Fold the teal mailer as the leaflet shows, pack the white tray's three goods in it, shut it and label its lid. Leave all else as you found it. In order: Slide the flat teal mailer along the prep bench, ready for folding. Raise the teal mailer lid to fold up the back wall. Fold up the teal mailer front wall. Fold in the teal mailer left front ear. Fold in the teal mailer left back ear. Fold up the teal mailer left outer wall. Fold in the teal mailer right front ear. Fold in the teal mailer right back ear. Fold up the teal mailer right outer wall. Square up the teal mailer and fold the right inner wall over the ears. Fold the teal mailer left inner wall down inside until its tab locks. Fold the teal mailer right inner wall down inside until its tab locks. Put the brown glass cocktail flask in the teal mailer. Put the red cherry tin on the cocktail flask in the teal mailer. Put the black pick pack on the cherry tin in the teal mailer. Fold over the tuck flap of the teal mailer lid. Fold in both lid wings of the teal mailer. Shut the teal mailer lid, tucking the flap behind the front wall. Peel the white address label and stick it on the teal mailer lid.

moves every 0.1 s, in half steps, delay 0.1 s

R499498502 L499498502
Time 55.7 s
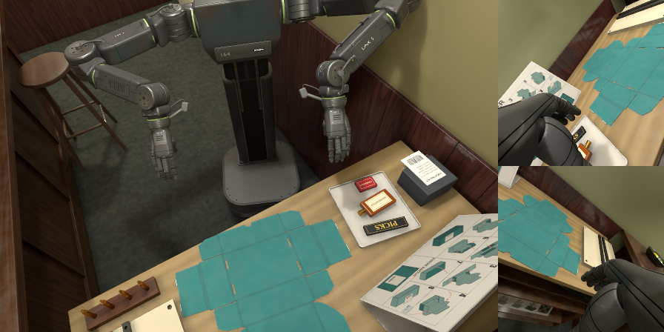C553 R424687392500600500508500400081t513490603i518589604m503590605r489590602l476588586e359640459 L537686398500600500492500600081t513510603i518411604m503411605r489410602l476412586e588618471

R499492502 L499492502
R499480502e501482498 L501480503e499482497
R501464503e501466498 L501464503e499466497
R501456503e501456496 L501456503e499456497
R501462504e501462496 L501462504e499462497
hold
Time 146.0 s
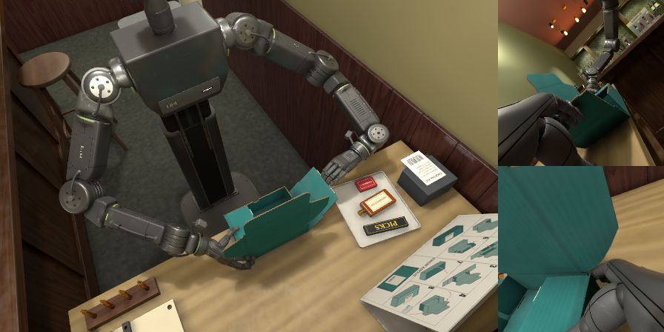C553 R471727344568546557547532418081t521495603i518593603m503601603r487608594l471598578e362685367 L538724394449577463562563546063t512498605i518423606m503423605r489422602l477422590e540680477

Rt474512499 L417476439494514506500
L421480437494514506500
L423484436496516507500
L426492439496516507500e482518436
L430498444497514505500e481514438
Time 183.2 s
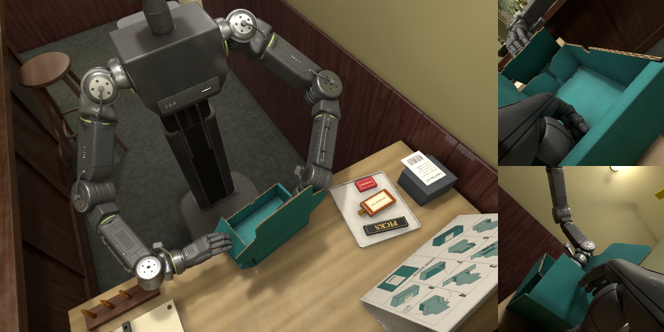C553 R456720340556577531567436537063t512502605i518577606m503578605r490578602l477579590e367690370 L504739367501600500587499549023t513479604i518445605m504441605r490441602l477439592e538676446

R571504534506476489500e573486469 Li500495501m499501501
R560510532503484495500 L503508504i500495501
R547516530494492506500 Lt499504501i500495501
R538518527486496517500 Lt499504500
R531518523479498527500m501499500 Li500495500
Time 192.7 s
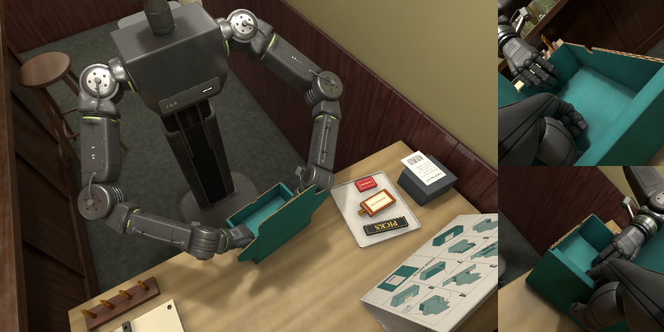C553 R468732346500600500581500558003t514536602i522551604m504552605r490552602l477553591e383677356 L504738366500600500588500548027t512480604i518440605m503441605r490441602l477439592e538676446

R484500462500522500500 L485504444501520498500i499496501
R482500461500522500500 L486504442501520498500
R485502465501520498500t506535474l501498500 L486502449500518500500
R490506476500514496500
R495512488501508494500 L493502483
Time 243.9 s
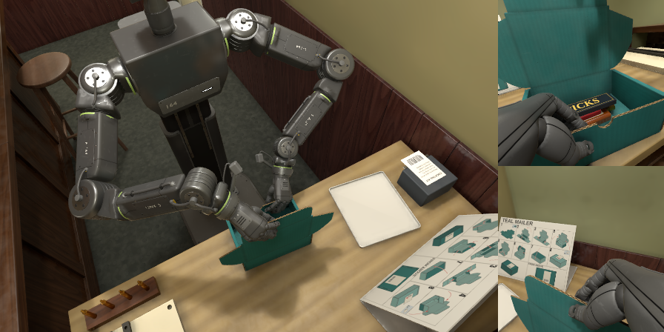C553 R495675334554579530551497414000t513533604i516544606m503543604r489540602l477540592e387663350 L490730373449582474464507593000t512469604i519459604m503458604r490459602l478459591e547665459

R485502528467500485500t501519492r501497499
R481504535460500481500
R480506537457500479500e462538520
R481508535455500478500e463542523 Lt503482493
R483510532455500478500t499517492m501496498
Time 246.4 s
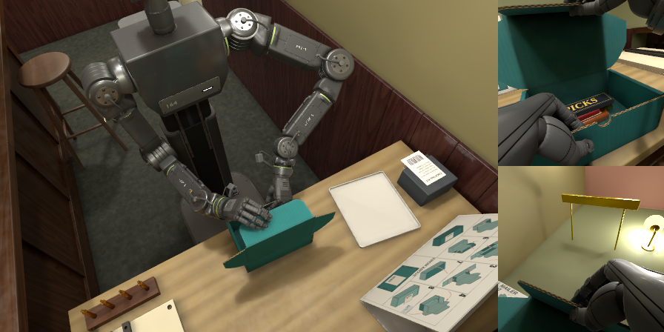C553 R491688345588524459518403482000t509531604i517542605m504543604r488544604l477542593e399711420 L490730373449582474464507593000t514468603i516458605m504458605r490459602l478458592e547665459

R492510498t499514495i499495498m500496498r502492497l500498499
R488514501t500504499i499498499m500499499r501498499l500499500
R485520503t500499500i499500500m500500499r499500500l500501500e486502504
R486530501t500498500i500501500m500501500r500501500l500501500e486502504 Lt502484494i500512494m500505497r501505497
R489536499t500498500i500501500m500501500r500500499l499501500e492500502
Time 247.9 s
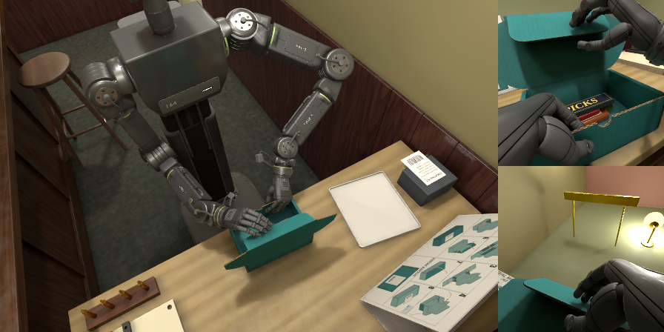C553 R490699343588525459519403482024t513521604i517556605m503558605r490563600l477561591e399711420 L490730373449582473464507593000t513469604i516458605m504458604r490459602l478459592e547665459

Rr500491499
Rr500490499l500498501
Rr500490499
Rr500491500
hold
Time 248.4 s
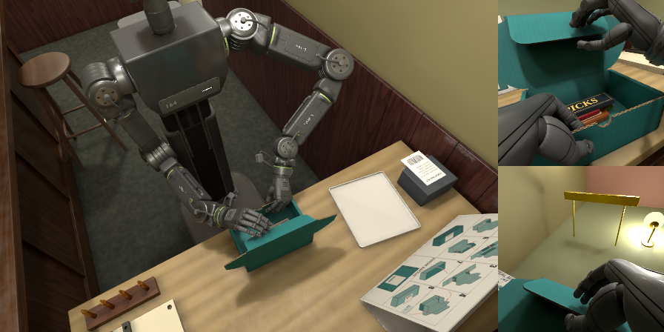C553 R490699343588525459519404482022t513522604i517556605m504556605r491557601l477558592e399711420 L490730373449582473464507593000t513469604i516458605m504458604r490459602l478459592e547665459

Rr499494500l500500499
hold
Rr499496499
R492488507t500496500i500504500m500504500r499501500l500505500e484504496 Lt501491497i500506497m500502499r500502499
R477464517r499503500e450508487 Lt500499500i500501500m500501500r500501500
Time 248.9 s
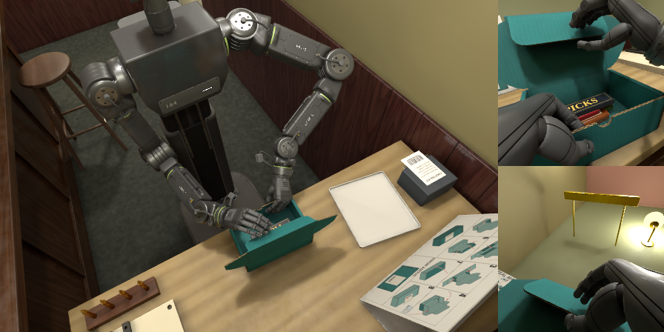C553 R490699343588525460519404482022t513522604i517556605m504557605r490554602l477558591e399711420 L490730373449582474464507593000t513469604i516458605m504458604r490459602l477459592e547665459

R452442522r499504500e410510477 Lt500501500i500499500m500499500r500499500l500499500
R421432521r500504500e382506470 Lt500502500i500498500m500498500r500498500l500498500
R392434514504500497500r500503499e367498473 Lt500502500i500498500m500497500r500498500
R374442507509500496500e364490483 Lt500503500i500497500m500497500r500497500l499498500
R378456498518500492500r500501500e381484493 L505482503t500508500i500489500m500489500r500489500l499487501
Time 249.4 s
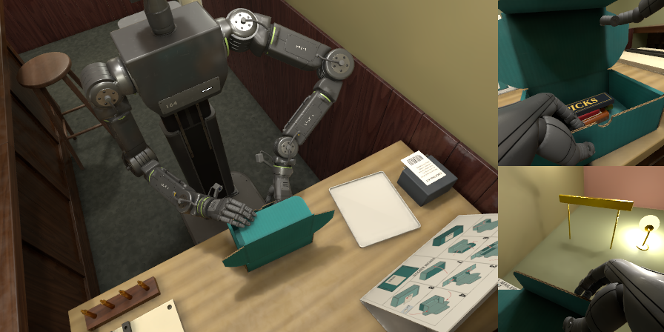C553 R478689346588526459519404480030t513518604i517560605m503560605r489560602l477563592e383712416 L490730373449582474463507593003t513471604i516455605m504455605r490457602l478457591e547665459

R397474488529502488500 L518452510t500512500i500485500m500485500r500485500l500476499
R421492482540502485500 L536426517498496504500t500509500i501487500r500488500l501480499e526440532
R442504478546504482500r501500500 L551414523493492508500t500505500m499492500r500490500l500490499
R453512477549504481500 L565422526487484516500t500501500r500495500l500499500
R460514476551504482500 L573440528479478523500l499502501
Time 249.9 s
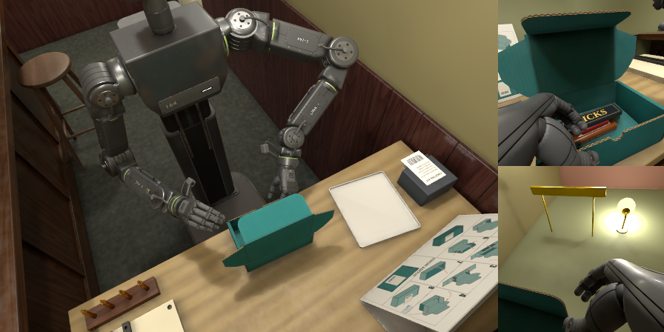C553 R460686343589527464511410459030t513518604i517560605m503560605r489561602l477563592e364709416 L496719375448580471461508592029t513482604i517440605m504440605r490441602l477436591e550658464

R465518477550504484500 L580456529474472527500
R466520475550504484500 L582468529472470530500
R466520475550504484500 L585474528472468530500
R466520475550504484500 L584476525471468532500
R466518475550504484500 L583476520471468532500
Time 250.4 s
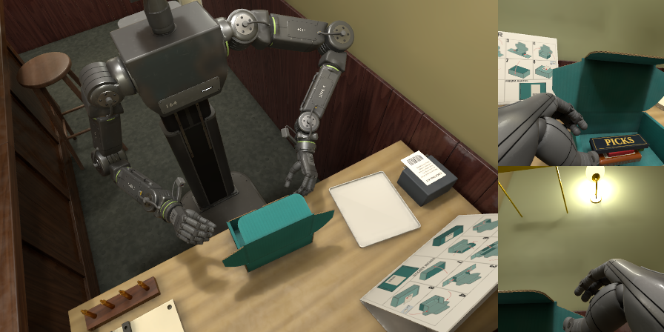C553 R454689339592528472501428431030t513518604i517560605m503560605r490561602l477563592e358707415 L511710379442563448443513581030t513482604i517440605m503439605r490439602l477437592e550658483

R466518475550504484500 L577476512471468532500e457558572
R468518476551504482500 L576474502471468532500e446578562
R468520476551504482500 L575474493471466532500e435596549
R468520476551504482500 L577472485471464532500e427604534
R466520475550504484500 L575472479471464532500e423604515
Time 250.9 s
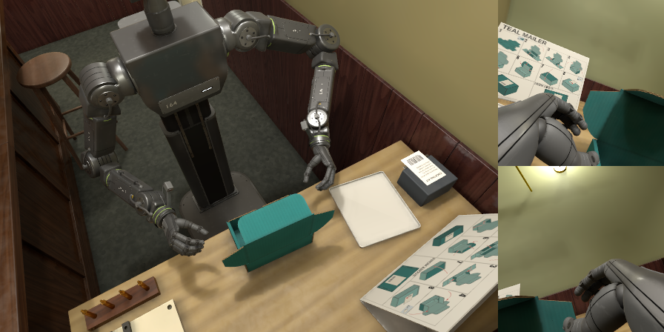C553 R448693334595525479492456411030t513518604i517560605m503560605r490561602l477563592e352704411 L526704379444539427425513565030t513482604i517440605m503439605r490439602l477437592e542668496

R466520475550504484500 L562476481476470528500e435588503
R465520477550504484500 L541486488483478518500e454558498
R472516480542504486500 Le474532497
R482510488527502492500
R491504495514502496500
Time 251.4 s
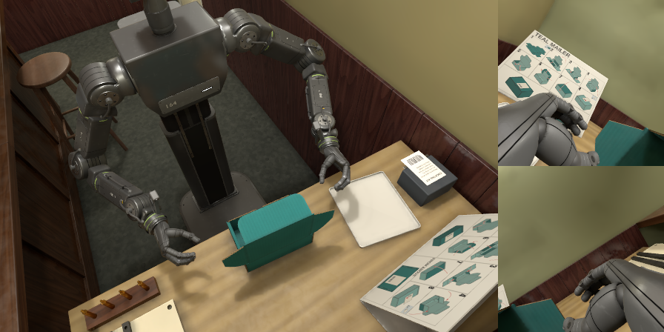C553 R442697329597521484487487402030t513518604i517560605m503560605r490561602l477563592e345699406 L536700375452521415414508551030t513482604i517440605m503439605r490439602l477437592e532683498

hold
L499498502
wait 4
L497498501
hold
hold
hold
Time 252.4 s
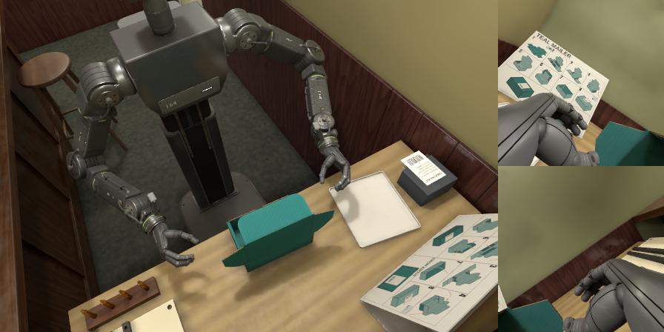C553 R441697329597520484486491401030t513518604i517560605m503560605r490561602l477563592e344699406 L536700375453521414414508550030t513482604i517440605m503439605r490439602l477437592e531683498

R528504481500490500500 L507500463500516500500
R558508461500478500500 L516500424500530500500
R583512443500472500500 L524500392500542500500e555480377
R590514439500470500500 L524498384500544500500
R584510459499478502500 L504494400500536500500
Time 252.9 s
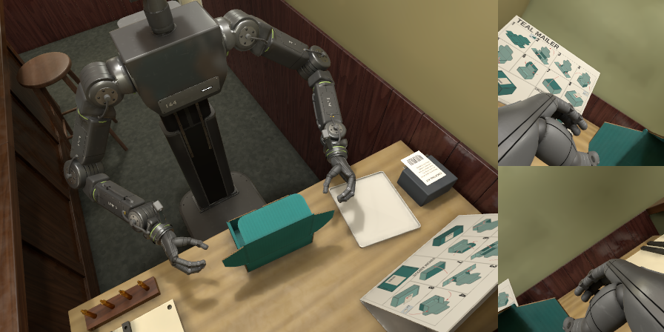C553 R450699324598520494496491400030t513518604i517560605m503560605r490561602l477563592e347697396 L537701364440521423422508562030t513482604i517440605m503439605r490439602l477437592e535683488

R575504488499486502500 L478490427
R568498514 L450490453499512497500
R563496527 L440494468
R545496522 L451496481
hold
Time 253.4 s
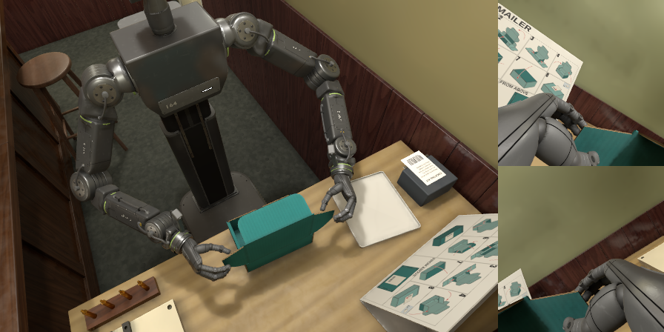C553 R465700322598520502504491401030t513518604i517560605m503560605r490561602l477563592e357697384 L532700352430521431431509572030t513482604i517440605m503439605r490439602l477437592e540680472

R510500503 L487500495
hold
hold
hold
Rt500502500i500497500m500498500r500498500l500497500 Lt500498500i500501500m500502500r500503500l500502500
R499498502t500504500i500495500m500496500r500496500l500495500 Lt500495500i500504500m500504500r500505500l500504500
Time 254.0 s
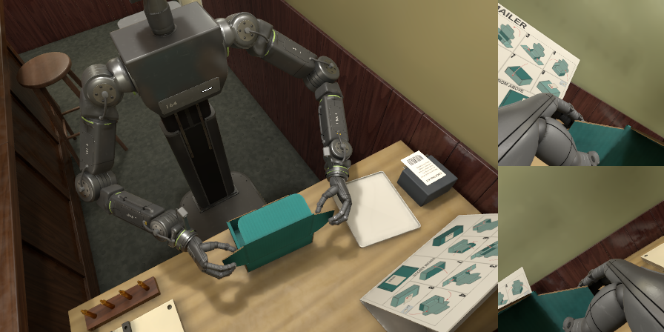C553 R467700323598521502504491401030t513518604i517560605m503560605r490561602l477563592e360698385 L529700350430521431431509572030t513482604i517440605m503439605r490439602l477437592e539681470

Rm500496500r500496500l500495500 Lr500505500l500504500
Rt500503500i500495500m500495500r500496500l500495500 Lt500496500m500504500r500505500l500505500
Rt500503500i500495500m500495500r500496500l500495500 Lt500496500i500503500m500504500r500505500l500505500
Ri500495500r500496500l500495500 Li500503500r500505500l500505500
Rt500503500i500495500m500495500r500496500l500495500 Lt500497500i500503500m500504500r500505500l500506500
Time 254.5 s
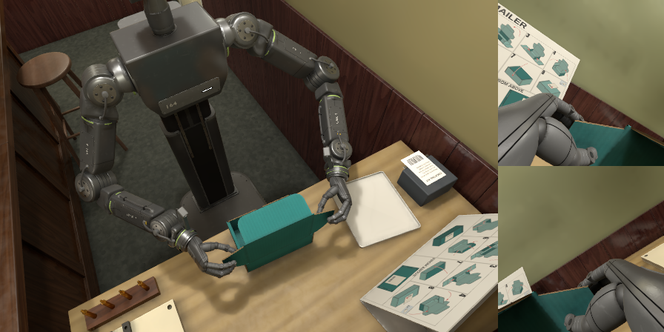C553 R467700323598521502504491401020t513522604i517554605m504555605r490555602l477556592e360698385 L529700350430521431431509572020t513477604i517444605m503445605r490446602l477443592e539681470

Rt500503500i500495500m500495500r500496500l500495500 Lt500497500i500504500m500504500r500505500l500506500
Rt500503500i500495500m500495500r500496500l500495500 Lt500496500r500505500l500506500
Rt500504500i500494500m500495500r500496500l500495500 Lt500496500i500504500m500504500r500505500l500506500
Ri500494500m500495500r500496500l500495500 Lt500496500i500504500m500504500r500505500l500506500
Rt500504500m500495500r500496500l500495500 Lt500496500i500504500m500504500r500505500
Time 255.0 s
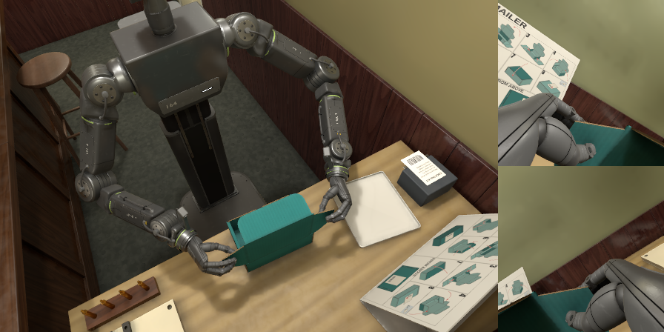C553 R467700323598521502504491401008t513526604i517546606m504548605r490549602l477549592e360698385 L529700350430521431431509572010t513472604i517449605m504450605r490453602l477452592e539681470

Rt500504500m500496500r500496500 Lt500501500i500504500m500504500l500501499
Rt500504499i500496498m500500499r500493500l500495500 Li500504501m500504501
Rt501512496i499492497m500499498r500492500l500496500 Li500504500m500504500
Rt502520492i499489496m500497498 Lt500498500i500504500m500502500
Rt502521491i499490496m500496498l501498499 Lt500489498i500505498m500502499
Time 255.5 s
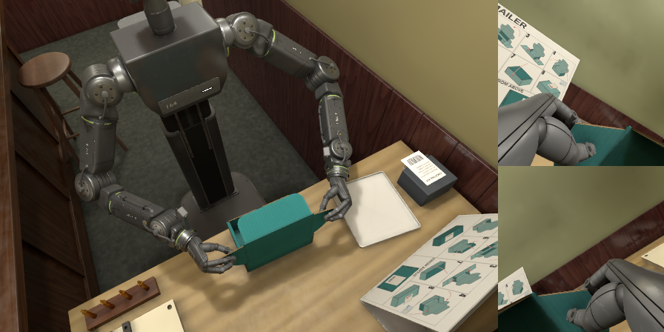C553 R467700323598521502504491401001t513529604i517541605m504543604r490542602l476543592e360698385 L530700350430521431431509572004t513472605i517455606m504456606r490457603l477454591e539681470

Rt502521491i499489495m500496499r501496498l501498499 Lt501481494i500508496m500503498r500502499
Rt502521491i499488495 Lt502477490i499511494m500505497r501504498
hold
Lt502479491i499512495m501506497r501505498
Rr500498499
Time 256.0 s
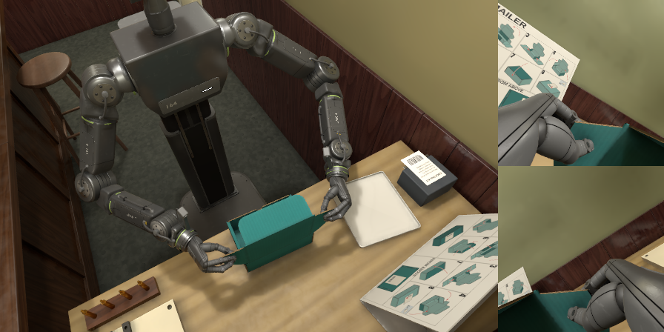C553 R467700323598521503505491401000t513530604i518541605m503541604r490539602l477541592e360698384 L529700350430521431432509572000t513467604i517456605m503457605r490457602l477454591e539681470

Lr500504498
hold
Re499494493
hold
Re492484482
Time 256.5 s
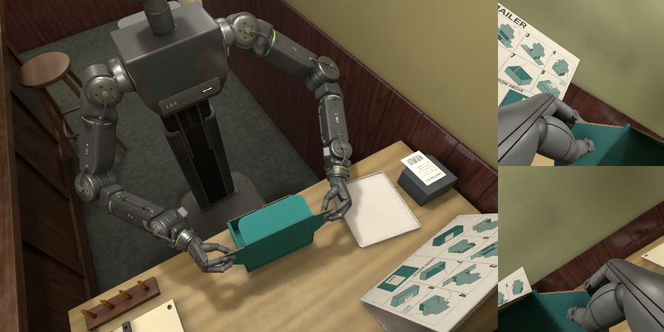C553 R467700323598521503505491400000t514530604i519541605m503541604r489539602l477541592e359698384 L529700350430521431431509572000t514468604i520457605m504457605r489458602l477454591e539681470

Re489482478
R497500505500508500500 L495498504500492500500
R497498510500522500500e517526532 L493498508500478500500
R498498517500536500500e538552568 L491498513500466500500
R496498520500544500500e555564591 L486498517500458500500t502479491i496512494r501505498
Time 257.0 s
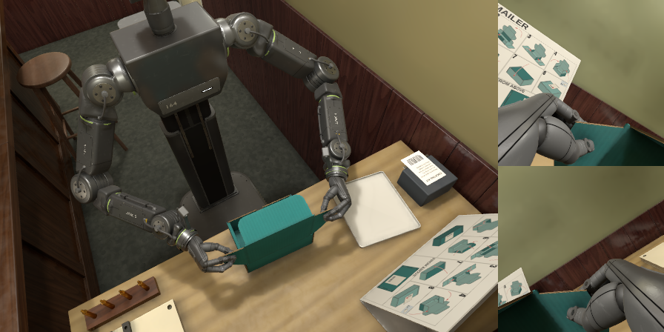C553 R467700323598521499501491400000t514530604i519541605m503541604r489539602l477541592e358697383 L529700350433521429429509570000t514468604i520457605m504457605r489458602l477454591e539682471

R496500525500548500500t501521491m501497498r501497498l501500500e573566605 L485498519500454500500e447556526
R496500528500550500500e584562614 L482498520500454500500e436564522
R498500529500552500500e589552614 L480500521500454500500i502511495r502506497l501501500e427568517
R499500531501552498500e589540605 L477502522500452500500e422566510
R502502538501552498500e585528591 L472502521499452502500e414566504
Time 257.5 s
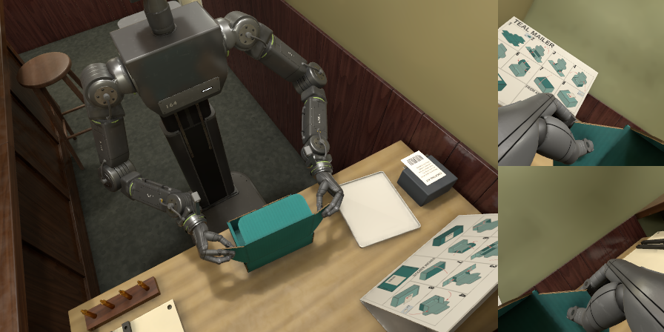C553 R467700327593521471472491404000t514530604i519541605m504541604r490540602l478541592e370708402 L528700353456521413412509547000t513468604i515457605m504457605r489457603l476454592e530692477

R507502542501552498500e581518578 L468500521499452502500
R514504546500550500500e578510562 L461502522499452502500
R523504551500548500500e576504545 L453502520499452502500
R528506554500542500500e568500530 L444504515499454502500
R530510555502536501500e556498514 L436504509500458500500
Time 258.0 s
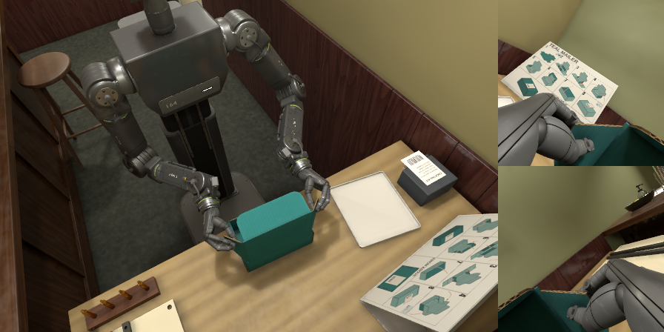C553 R467700333578521442442491419000t514531604i519541605m504541604r490540602l478541592e385712416 L523700357485521403402509518000t513467604i517457605m504457605r490457603l477455592e512703477

R523516551503526504500e531498501 L438510510502466501500r500504498
R510524549506514506500e508500498 L449518518506478501500
R499530545508506507500t499520492i496486494m500495498r500499500l499500500 L461526529511490501500
R493536542510500507500 L468534535512498502500m500509496r500502499
R492542539509498509500t499518492i496484493m500493496r500498499 L472540535512502502500
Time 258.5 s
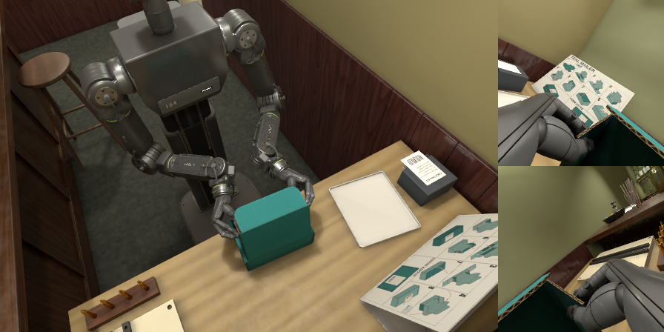C553 R469703342566523429428492431000t515532604i520544606m504543605r490539602l478541592e391712418 L515702361506523403400509496000t514466604i517454606m504455606r490459602l477455592e496710475

R493546535507496508500 L476546532511502501500t501482492m500511494
R495550531508496507500 L479550530509504500500
R492550527508496507500 L480552528508504502500
R493544521 L484546521m499512493
R497530514t500517493i500484494m500491495r501497499 L487530511
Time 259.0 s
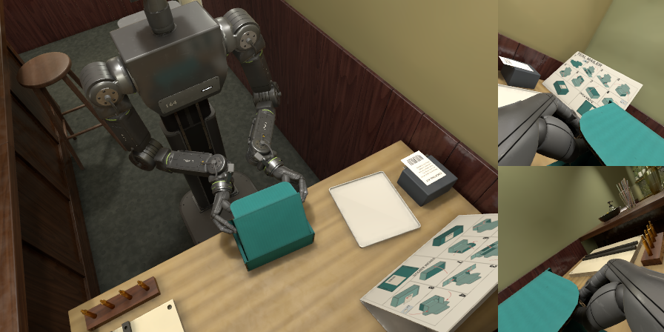C553 R467711349565528429429491431000t514532603i516544606m505544605r489539602l477541592e387712422 L511711368507529404400509496000t514466604i517453606m506454606r490460601l477455592e493710482

R501518507 L491516504504502500500t500483492i499517493m498513492r500501500
Li499516493m497514492
Li498515494
Rt497519492i495484493r500499500 L492502498t497482492m499508496r500501500
Lm502504498
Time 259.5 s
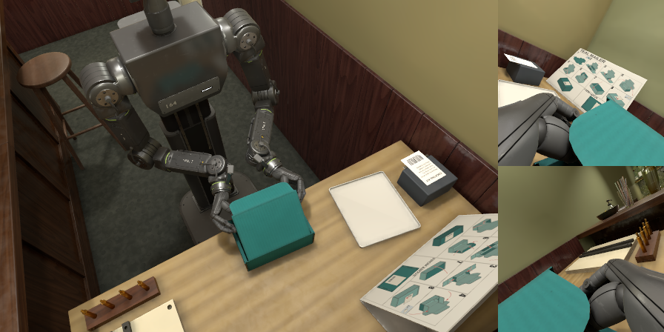C553 R466714350565530430429491431000t516531604i521543606m506542604r490537601l477541592e386712424 L511714370507531405400509495000t517466604i521453606m502458604r490461601l477455592e492710484

Lt497482492i497518492m502505498
hold
Lt496483493m501507497r500501499
Rt498510497i498492497m499495498
Rt501500500i501500500m500499500r501500500
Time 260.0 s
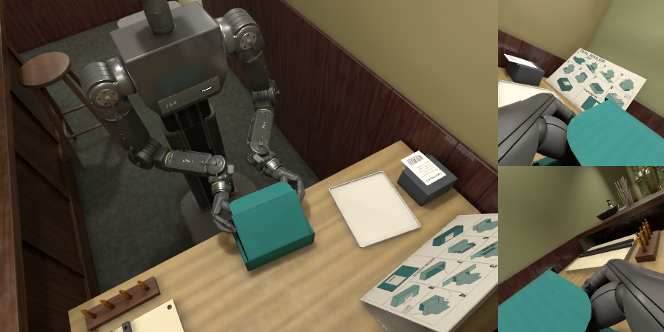C553 R466714350565530430429491431000t515531604i519544606m506542604r490538602l477541592e386712424 L510714369507531405400509496000t516466604i516454606m502457605r490462601l477455591e492710484

Rt500499500i500501500m500501500r500501500l500501500
Rt500499500i500501500m501502500r500502500l500502500
Rt500498500i500501500m501503500r499503500 Lt496482492m502507496
Rt500497500i500501500m501503500r500504500l500504500
Rt499491500i500513499m501510500r500512500l500513500
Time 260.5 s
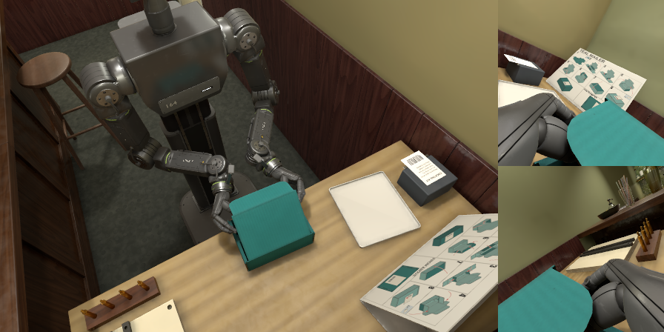C553 R467714350565530430429491430005t516529604i519548607m507545605r490540602l477543592e386712424 L511714370507531405400509496000t515466604i516454606m503457605r489462601l477455591e492710484

Rt498492500i500514497m499510500r500516501l499513500 Lt495482492m501508496
Rt498495500i499513496m498509500r500513500l499509500
Rt498499500i498506497m497505500r500508500l500507500
Ri499499500l500504500
Ri499496502m498501500
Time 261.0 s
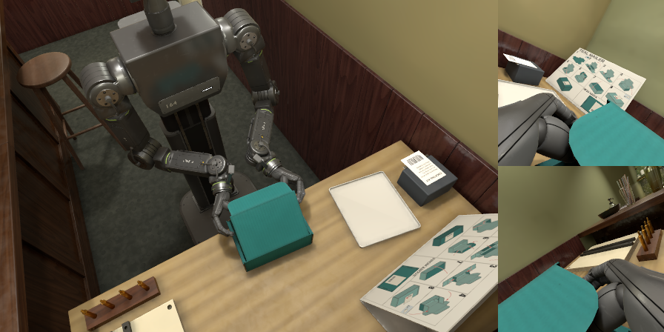C553 R467715350566530431430492430025t513521604i518562603m505557605r490556602l477557592e386712424 L510714369506531405400509496000t514467604i516455606m503457605r489461601l477455591e492710484

R491500509i500495502 Lt495482492r501501500
R480500524i500497501
R468500537499498502500
R455500546496492503500
R444500540492484507500
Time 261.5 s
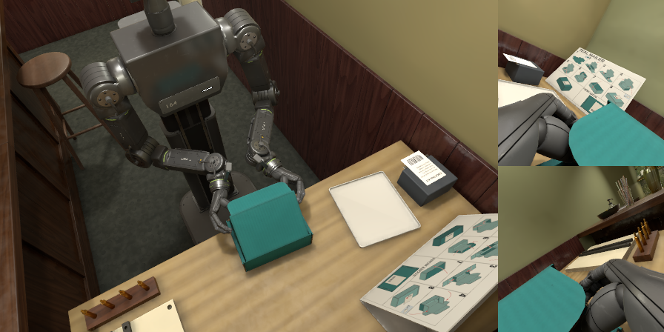C553 R464715354566531431430491429023t513522604i518557605m504557605r490557602l477559592e383712426 L510714369506531405400509496000t514467604i516455606m503457605r490461602l477455591e492710484

R436498529485472510500e387484487 Lt494482492
R434496517482464513500e370474466
R433496511479458514500e365464452
R438492505477460517500
R446484498473466520500
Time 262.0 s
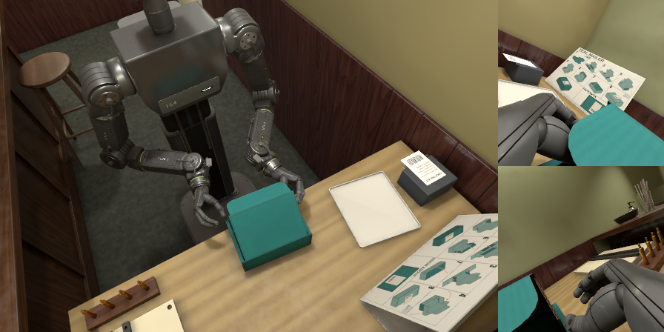C553 R453714359576530443447479418023t513522604i518557605m504557605r490557602l477559592e363709424 L510714369506531405400509496000t513467604i516455605m503457605r490460602l477455591e492710484

R457480491470470522500
R469478486469472524500
R477480483472472526500
R487482482476472528500
R495486484479470530500
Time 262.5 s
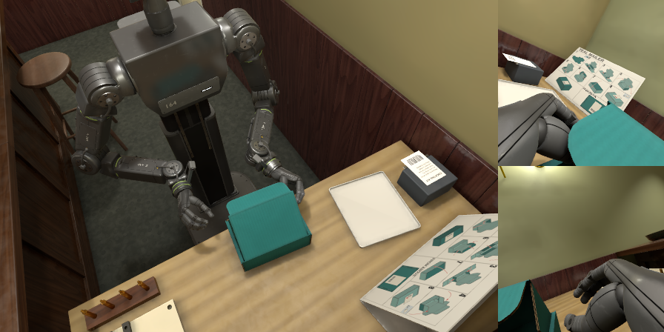C553 R446711357582533453469456415023t513522604i518557605m504557605r490557602l477559592e345701414 L510714369506531405400509497000t513467604i516455605m503457605r490460602l477455591e492710484

R502488483481470531500
R507490483483468532500
R510488482483468532500
R511490483485468533500
R511490483485468533500
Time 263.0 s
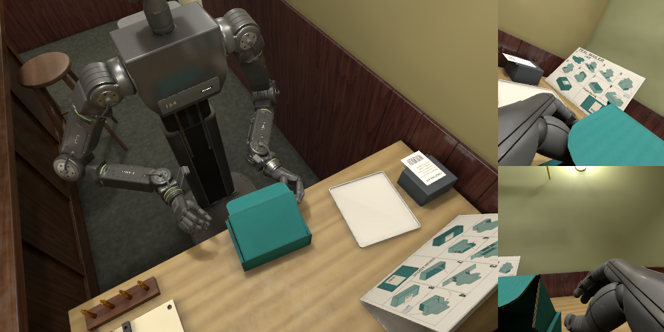C553 R446709354583545466498442418023t513522604i518557605m504557605r490557602l477559592e339694403 L510714369506531405400509497000t513467604i516455605m503457605r490460602l477455591e492710484

R513492484486468534500
R516492483486468534500
R516492483486468534500
R517492484486468534500 Lm501506497r500503498
R517490484488468535500
